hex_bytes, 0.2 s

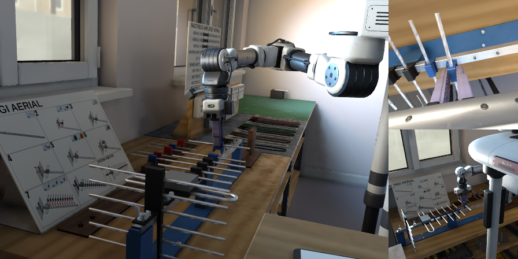R 83 255 1048, 11 99 -4, 33 0 94, 13. Base. Camera 410, 1 21 98, 100 -6 0

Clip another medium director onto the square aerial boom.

818804896802800816FFF800800800
